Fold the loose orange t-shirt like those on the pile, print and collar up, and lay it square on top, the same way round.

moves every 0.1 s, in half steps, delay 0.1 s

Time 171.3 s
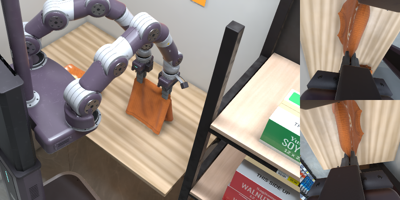C547 R548832564501600500561499579008e515722536 L520832586500600500438501421008e470728578

R492464500 L492464498
R492464500 L492464498
R492466500 L492466498
R492466498 L490468499
R492466498 L490468499
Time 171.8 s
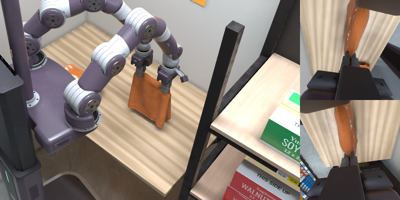C547 R546823564501600500561500579008e511716534 L518824586500600500438501421008e467722577

R492470500 L492468500
R494480500 L494480498
L496492499
hold
hold
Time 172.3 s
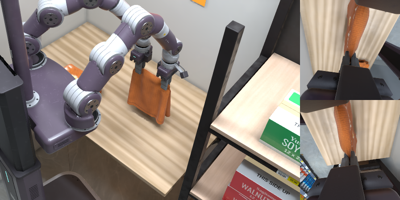C547 R545818564501600500561499579008e508712532 L517819586500600500438500421008e464718577

hold
hold
R494498500 L494498500
R494498500
hold
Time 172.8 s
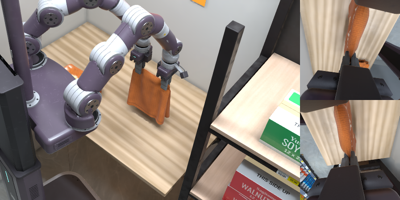C547 R545818564500600500561500579008e508712532 L517819586500600500438500421008e464718577

hold
hold
hold
R496498499
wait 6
R496498499500502500500 L498498501
L498498501500502500500
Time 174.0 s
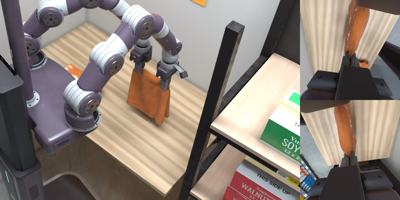C547 R545818564500600500561500579008e508712532 L517819586500600500438500421008e464718577

R492496498500506500500 L497498503498506499500
R491494495500508500500 L497496505498508499500
R487494494500510500500 L497494505500510500500
R485494494500514500500 L497494505500514500500
R483494493500516500500 L496494507500516500500
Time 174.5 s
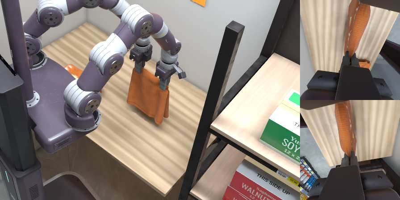C547 R544818563500600500566500575008e507711531 L517819587500600500434500425008e464718577

R483494493500518500500 L495494509500518500500
R481494495500520500500 L495494509500520500500
R477492494500522500500 L497494510500522500500
R473492491500522500500 L497492510500524500500
R473492491500524500500 L497492510500524500500
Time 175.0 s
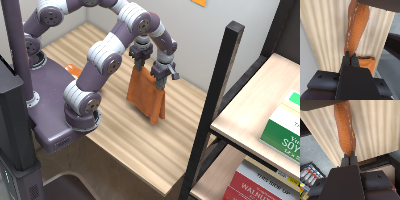C547 R539817561500600500578500563008e505709530 L517817589500600500423500437008e463718579

R471492492501526502500 L499490510499526498500
R471490492501528502500 L499492510499528498500
R469490492500528500500 L499492510500528500500
R468490496500530500500 L499492510500528500500
R466490495500530500500 L500490508500530500500
